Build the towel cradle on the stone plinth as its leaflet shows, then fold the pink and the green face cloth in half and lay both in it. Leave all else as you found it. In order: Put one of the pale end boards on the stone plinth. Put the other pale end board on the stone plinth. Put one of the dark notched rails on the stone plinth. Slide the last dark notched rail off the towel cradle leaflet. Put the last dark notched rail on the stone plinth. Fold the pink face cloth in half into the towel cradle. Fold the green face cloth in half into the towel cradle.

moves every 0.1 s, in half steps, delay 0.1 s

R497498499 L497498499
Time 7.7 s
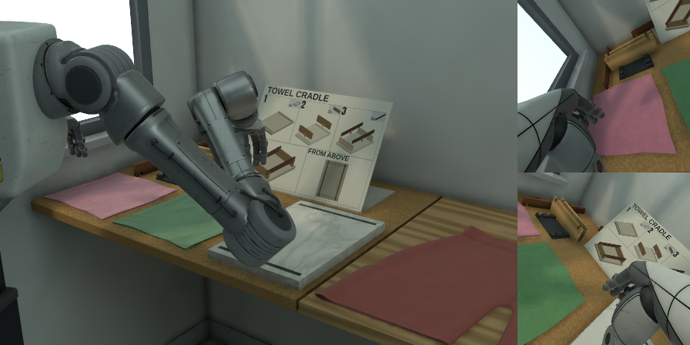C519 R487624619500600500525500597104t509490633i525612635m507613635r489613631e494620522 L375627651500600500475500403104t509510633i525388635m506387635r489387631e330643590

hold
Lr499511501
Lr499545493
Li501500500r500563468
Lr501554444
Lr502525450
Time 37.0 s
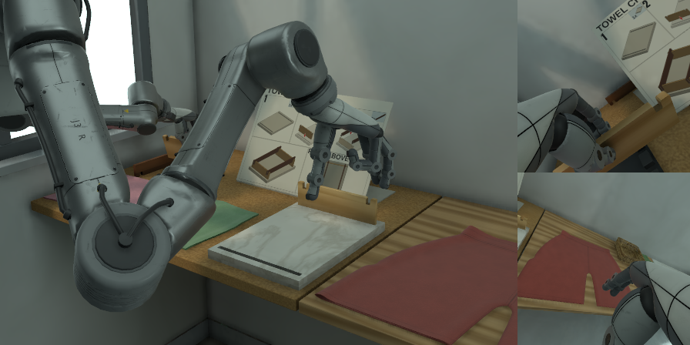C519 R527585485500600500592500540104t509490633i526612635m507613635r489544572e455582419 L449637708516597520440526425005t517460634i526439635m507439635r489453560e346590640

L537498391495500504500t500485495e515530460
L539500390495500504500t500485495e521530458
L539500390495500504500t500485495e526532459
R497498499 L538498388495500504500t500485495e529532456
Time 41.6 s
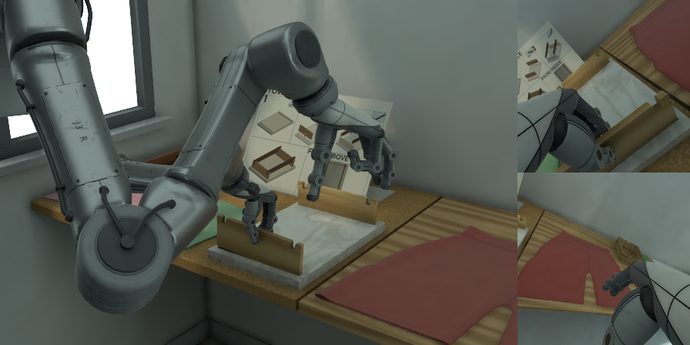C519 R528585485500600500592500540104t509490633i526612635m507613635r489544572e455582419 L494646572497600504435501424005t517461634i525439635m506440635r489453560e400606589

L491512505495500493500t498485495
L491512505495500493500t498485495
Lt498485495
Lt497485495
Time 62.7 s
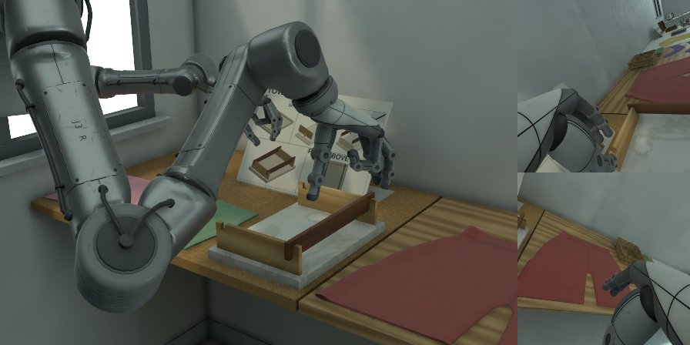C519 R528585485500600500592500540104t509490633i526612635m507613635r489544572e455582419 L495612650531593480405529486024t515469634i525429636m507429635r489457571e366578659

L442478593502462487500
L445478596502462487500
L449478599504464488500
L451480601504464488500
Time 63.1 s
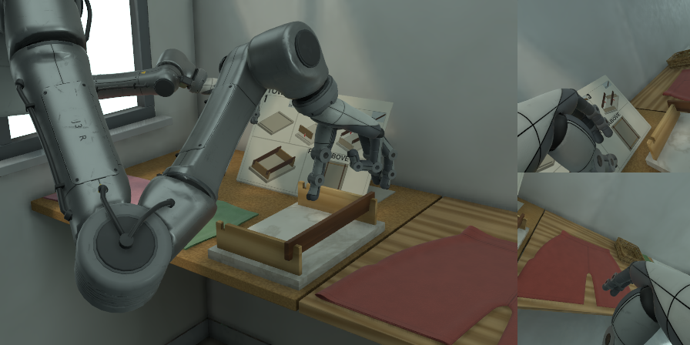C519 R528585485500600500592500540104t509490633i526612635m507613635r489544572e455582419 L485607669543590490415537463024t515469634i525429636m507429635r489457571e354582653

L454480602502464489500
L456480603502464489500
L456480603504466488500
L456480603504464488500
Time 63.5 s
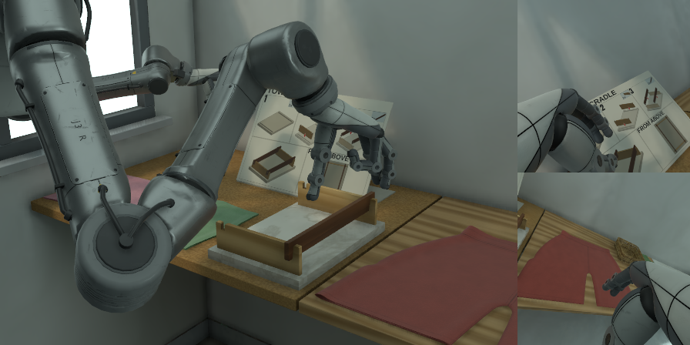C519 R528585485500600500592500540104t509490633i526612635m507613635r489544572e455582419 L477602691552586502429544445024t515469634i525429636m507429635r489457571e351586647

L456480603502464489500
L458480602502464489500
L458482602502464489500
L461482597503466490500
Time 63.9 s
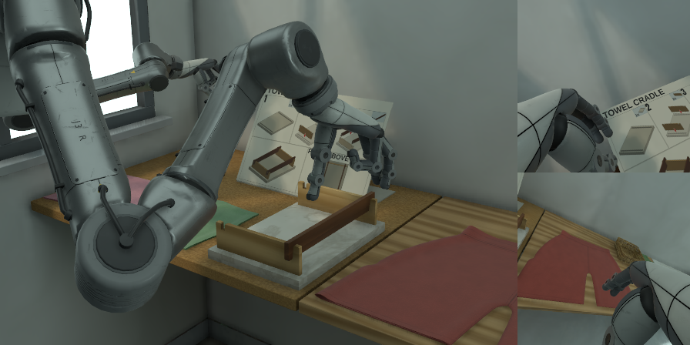C519 R528585485500600500592500540104t509490633i526612635m507613635r489544572e455582419 L469597712557581516448550431024t515469634i525429636m507429635r489457571e355591642

L466486578504472492500
L474490556502478495500
L486494531
L493498511501494497500
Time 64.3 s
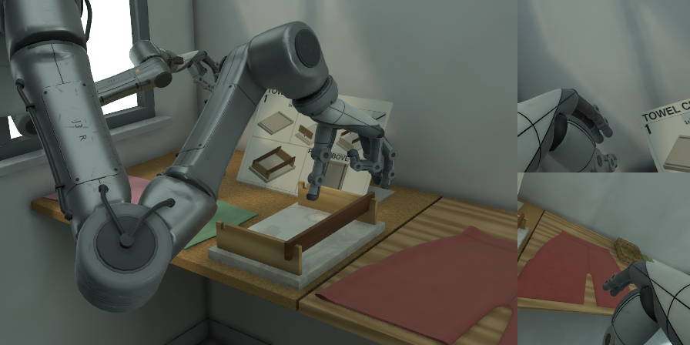C519 R528585485500600500592500540104t509490633i526612635m507613635r489544572e455582419 L464594727557578527464553424024t515469634i525429636m507429635r489457571e360593641

L496500501
hold
hold
hold
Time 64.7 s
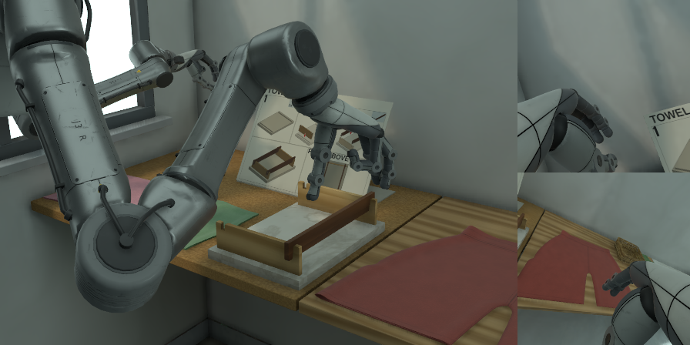C519 R528585485500600500592500540104t509490633i526612635m507613635r489544572e455582419 L463594728557577528465554423024t515469634i525429636m507429635r489457571e361593640

L500500500
L504500499
hold
hold
hold
